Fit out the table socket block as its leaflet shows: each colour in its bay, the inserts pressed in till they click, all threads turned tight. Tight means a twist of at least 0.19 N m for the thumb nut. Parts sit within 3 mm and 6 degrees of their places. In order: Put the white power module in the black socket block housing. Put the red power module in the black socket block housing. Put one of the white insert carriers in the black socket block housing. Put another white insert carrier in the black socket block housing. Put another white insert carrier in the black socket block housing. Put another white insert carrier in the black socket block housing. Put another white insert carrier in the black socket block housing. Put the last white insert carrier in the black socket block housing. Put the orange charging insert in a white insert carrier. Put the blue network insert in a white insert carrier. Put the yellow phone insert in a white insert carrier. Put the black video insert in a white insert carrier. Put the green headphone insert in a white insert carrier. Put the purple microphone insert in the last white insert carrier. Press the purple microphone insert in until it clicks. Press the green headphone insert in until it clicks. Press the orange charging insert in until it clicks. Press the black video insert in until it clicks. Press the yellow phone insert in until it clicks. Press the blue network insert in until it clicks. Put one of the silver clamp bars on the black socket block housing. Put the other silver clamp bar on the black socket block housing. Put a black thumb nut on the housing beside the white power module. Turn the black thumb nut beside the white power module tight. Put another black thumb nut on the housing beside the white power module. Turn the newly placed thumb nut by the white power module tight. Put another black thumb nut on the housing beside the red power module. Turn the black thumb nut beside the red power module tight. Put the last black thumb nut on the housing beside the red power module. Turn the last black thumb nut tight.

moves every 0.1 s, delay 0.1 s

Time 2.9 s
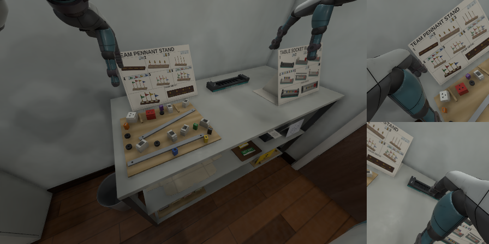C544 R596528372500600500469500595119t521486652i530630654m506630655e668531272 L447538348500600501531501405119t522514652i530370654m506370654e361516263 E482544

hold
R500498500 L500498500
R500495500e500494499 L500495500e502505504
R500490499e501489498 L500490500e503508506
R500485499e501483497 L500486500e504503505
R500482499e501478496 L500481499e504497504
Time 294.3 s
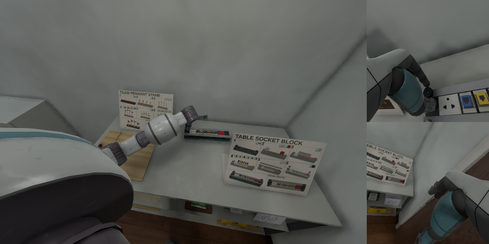C545 R617535179500600500556500583119t521486652i530630654m506630654e583564083 L508664409500600502525502403017t521468653i523416655m509446593e415631324 E534544

hold
hold
L499501500
L498501500
hold
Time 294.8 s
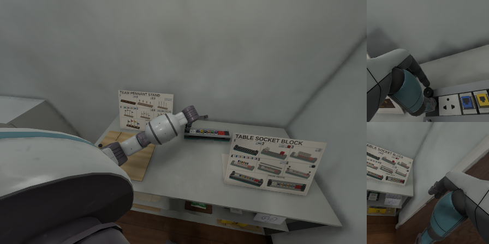C545 R617535179500600500556500583119t521486652i530630654m506630654e583564083 L508664409500600503526503403017t521468653i523416655m509446593e415631325 E534544

hold
hold
Lt500499500i500503500
Lt501495500i501506500
Li501506500
Lt501496500i501506500
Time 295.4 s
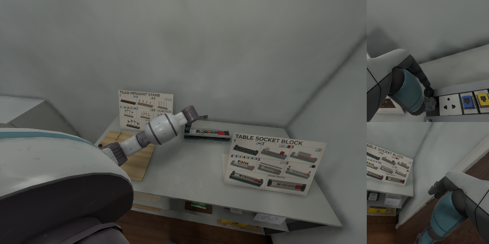C545 R617535179500600500556500583119t521486652i530630654m506630654e583564083 L508665409500600502526503403011t521465653i524421655m509446593e415631325 E534544

Lt500499500i500506500
L500499500500501500500i500502500
L500500500500503500500t501489497i502511496m500500498
L500500499500506500500t502477493i504522492m500501496
L500499499500509500500t503470489i505529488
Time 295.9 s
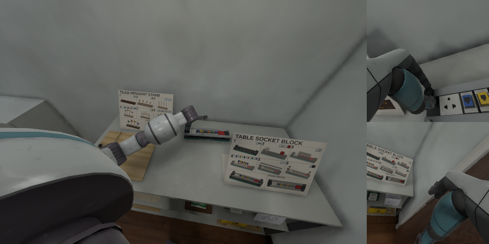C545 R617535179500600500556500583119t521486652i530630654m506630654e583564083 L507664409499600503521503402007t522462653i524424655m509446591e413630325 E534544

L500499500500511500500m500500496
L500499500500513500500i505529488m500500496
L500499500500514499500m500500496
L500499501500514499500m500500496
L497499502500513500500
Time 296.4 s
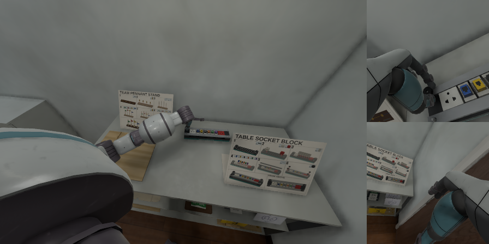C545 R617535179500600500556500583119t521486652i530630654m506630654e583564083 L508665409499600503498503400000t522460652i537432653m509447585e406626325 E534544

L498499502500511500500t503472490i492521490m500500496
L498499501499508499500e489490503
L498500501499506499500t503471489i492522489m500499497
hold
L497500502500502500500
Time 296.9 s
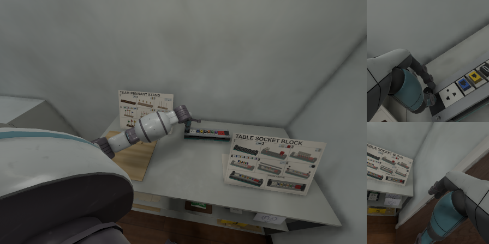C545 R617535179500600500556500583119t521486652i530630654m506630654e583564083 L509664409501600503485503401000t524459652i532430654m509446580e402623326 E534544

L493500503500502501500t501475491m500498499
hold
L492500504499501500500
L492500503
L492500503500499501500
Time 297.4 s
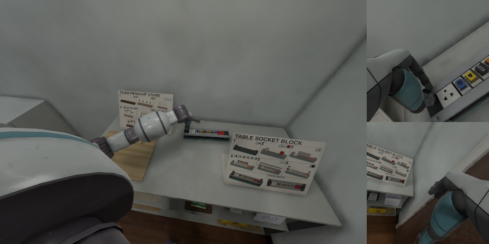C545 R617535179500600500556500583119t521486652i530630654m506630654e583564083 L509664409501600502481503402001t522459652i527430654m509444579e401622326 E534544

hold
hold
L499500500500500500500
hold
L497500501t504472490i503525489
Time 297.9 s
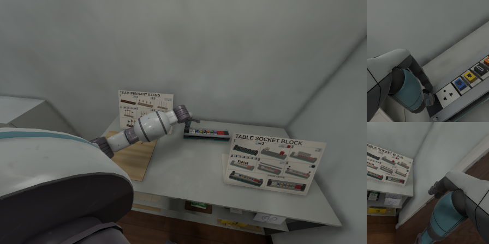C545 R617535179500600500556500583119t521486652i530630654m506630654e583564083 L510664409501600503480503402000t521458652i527430654m509444579e401623326 E534544

hold
hold
hold
hold
L499500500500500500500
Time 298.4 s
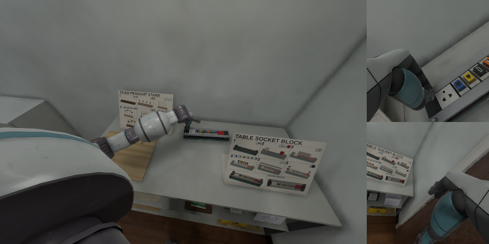C545 R617535179500600500556500583119t521486652i530630654m506630654e583564083 L510664409501600503480503402000t527449650i525432653m509444579e401623326 E534544

hold
hold
hold
L500500500500500500500
hold
hold
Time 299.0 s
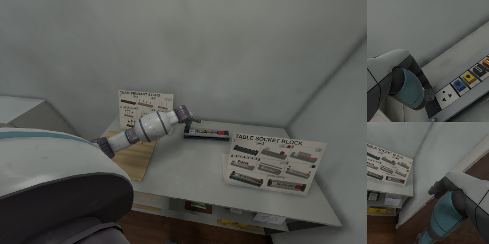C545 R617535179500600500556500583119t521486652i530630654m506630654e583564083 L511664409501600504480504402000t526449650i525432653m509444579e402623326 E534544

hold
L494500502499499500500t499483492
L489500503499498501500t498491496i503514494m500500502
L489500503t496507501i500497500m500503506
Lt494517503i498484502m500502507
Lt493519503i497482502m500501510
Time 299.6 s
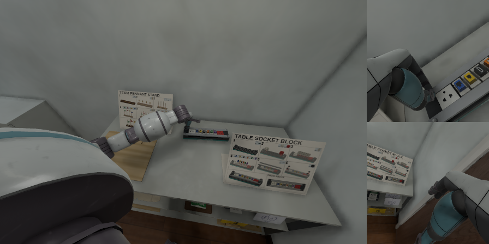C545 R617536179500600500556500583119t521486652i530630654m506630654e582564083 L509664409500600503481503402000t527451651i525433653m509445581e401623326 E534544

L493500502500498500500t493517502i497483502m500500508
L498501500500491500500i499494500
L502501499500484500500t500501500i500500499
L503500499500478500500t501497500i500502500
L502499499500474500500
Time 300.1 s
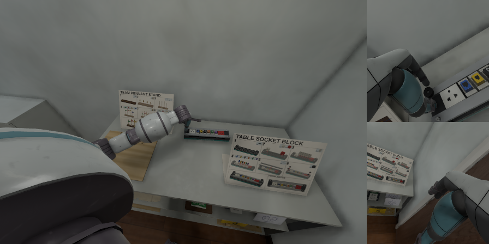C545 R617535179501600500556500583119t521486652i530630654m506630654e583564083 L508665409500600503494503400021t520472654i523414655m509446592e405625325 E534544

L501500499500479501500i500501500
L500500500500486501500e518507502
L500500501500493501500
hold
hold
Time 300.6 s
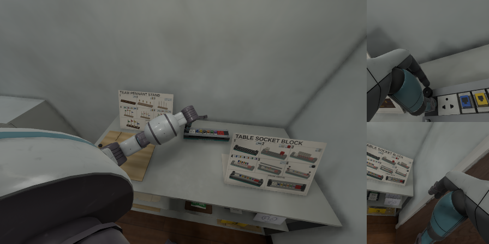C545 R617535179500600500556500583119t521486652i530630654m506630654e583564083 L508664409500600502526502403017t521468654i523416655m509446592e415631325 E534544

hold
L498500499
L496500500
hold
L499500500500499500500
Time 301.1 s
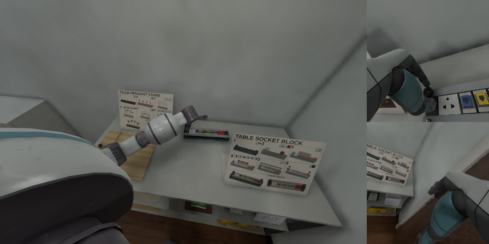C545 R617535179500600500556500583119t521486652i530630654m506630654e583564083 L507664409499600503526503403017t521468654i523416655m509446592e414631324 E534544

hold
L500500500
hold
hold
L499500501
hold
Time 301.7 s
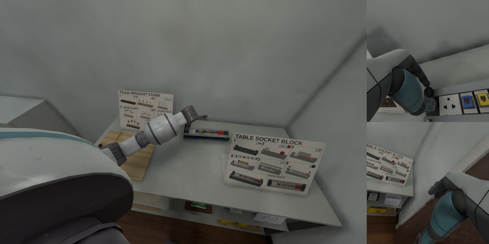C545 R617535179500600500556500583119t521486652i530630654m506630654e583564083 L506664409499600503526503404017t521468654i523416655m509446592e414631324 E534544

L499500500
hold
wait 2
L500500500500501500500t500496499i500503500
Lt500494500i500504501
Lt500495500i500504500
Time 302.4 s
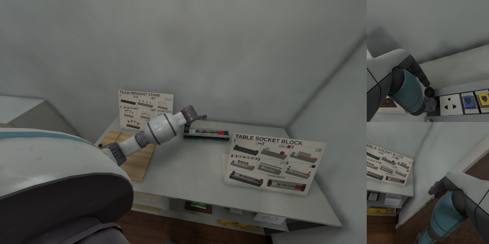C545 R617535179500600500556500583119t521486652i530630654m506630654e583564083 L506664409499600503526503403016t521468653i523416655m509446592e414631324 E534544

L501500500t500496500i501505500
Lt500501500i501507500
hold
L500500501500502500500t501495499i501505499
L500501500500505500500t502482495i503516494m500500498
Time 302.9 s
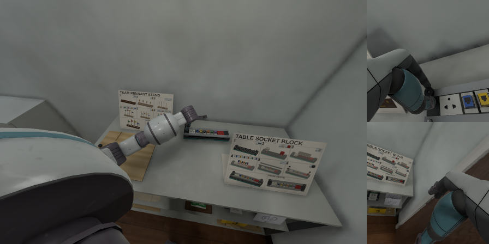C545 R617535179500600500556500583119t521486652i530630654m506630654e583564083 L506664410499600503525503403010t521465653i524423656m509446592e414631324 E534544

L500501499500507500500t503472491i504525490m500501496
L500500500500509500500t504469489i505528488
L500499500500511500500i505529488m500500496
L500499500500512500500m500500496
L500500501500512500500t502470489m500500496
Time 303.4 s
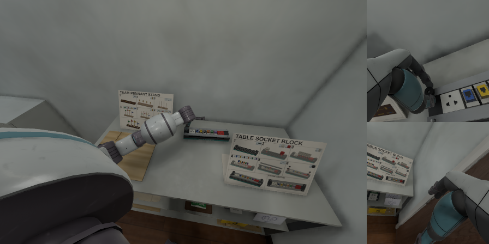C545 R617535179500600500556500583119t521486652i530630654m506630654e583564083 L506664409499600503509503400004t522461653i533427655m509447587e408628325 E534544

L498500502500512500500m500500496
L497499502500512499500t506471489i496523489m500500496
L496500502500510499500
L497500502500508500500i494523489m500499497e488490503
L498500502500506500500
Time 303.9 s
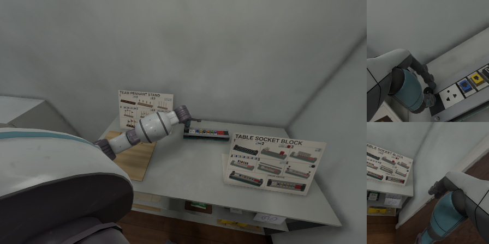C544 R617535179500600500556500583119t521486652i530630654m506630654e583564083 L507664409500600503490503401002t524461653i538431654m509447582e403624325 E534544

L499500501499504500500t503470489i490524488m500499498
L500500500500499500500
hold
hold
Lt505473490i500524489m500499500
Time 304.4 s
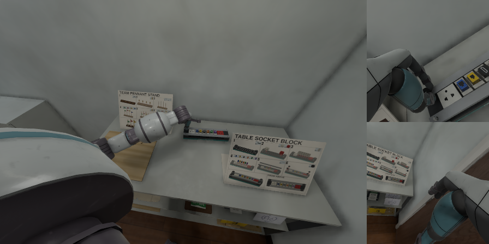C544 R617535179500600500556500583119t521486652i530630654m506630654e582564083 L507664409500600504487504401001t524458652i529429654m509445579e401623326 E534544

hold
hold
Li496525488
hold
hold
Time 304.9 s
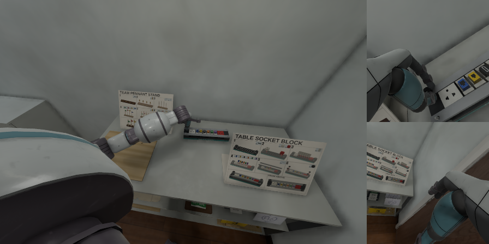C544 R617535179500600500556500583119t521486652i530630654m506630654e583564083 L508664409500600504487504401000t526458652i532429654m509444579e401623326 E534544

Lt500474490i500524489
Lt495479491i502524489
hold
hold
hold
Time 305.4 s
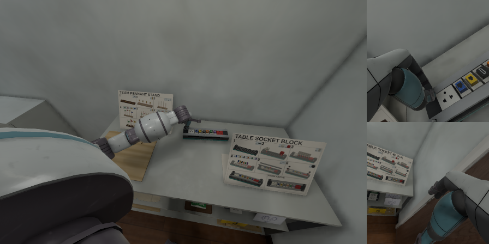C545 R617535179500600500556500583119t521486652i530630654m506630654e583564083 L508664409500600504486504401000t528451651i526434653m509444579e402623326 E534544

hold
L499500500500500500500
hold
hold
hold
L500500500500500500500
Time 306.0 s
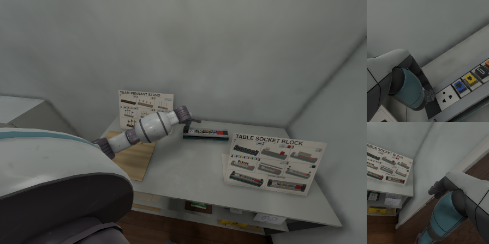C545 R617535179500600500556500583119t521486652i530630654m506630654e583564083 L509664409500600504486504401000t527451651i525434653m509444579e402624326 E534544

Lt499478491i504523490
hold
hold
L496500501499499500500t499481493i503519492
L493500502499498500500t499493497i501507497
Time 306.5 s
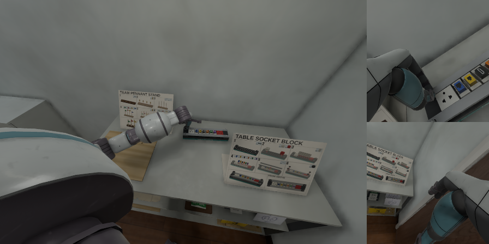C545 R617535179500600500556500583119t521486652i530630654m506630654e583564083 L508664409500600504486504401000t527451651i526434653m509444579e402624326 E534544

L493500503t500501500i500499500
Lt499502500i499498500
hold
L494500502500498500500t499501499i499498500
L492500503499492500500t498502500i499496500
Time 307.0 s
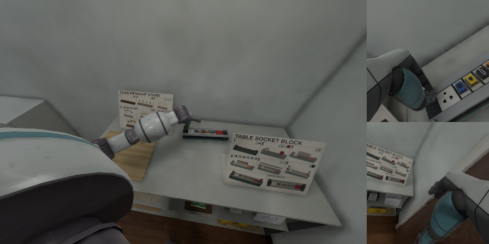C545 R617535179500600500556500583119t521486652i530630654m506630654e583564083 L508664409500600504488504401000t528454651i526433653m509444579e402624325 E534544

L489500503499485501500t497507500i498490500m500501503
L491500502499480500500t492513501i497486500m500500507
L494500501500477500500t488514501i497485501m500501508
L497500501500481501500t487511501i498490501m500500504
L500500500500488501500t493506500i500498501m500500503
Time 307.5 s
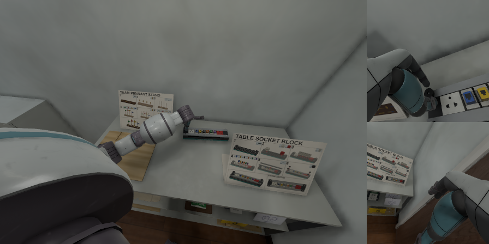C545 R617535179500600500556500583119t521486652i530630654m506630654e583564083 L505664410500600502521502402020t520470653i522414654m509446587e412630324 E534544

L501500500500494501500t500499500i500502500m500500503
Lt503496500
Li500502500m500500503
Lm499500503
hold
L499500498m500500502
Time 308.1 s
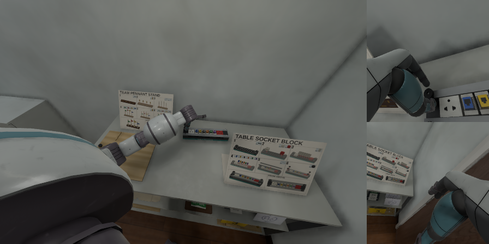C545 R617535179500600500556500583119t521486652i530630654m506630654e583564083 L505664410499600502526502404017t521468653i523416655m508446591e414631324 E534544

L499500497501500500500
L499500498m500500501
hold
hold
hold
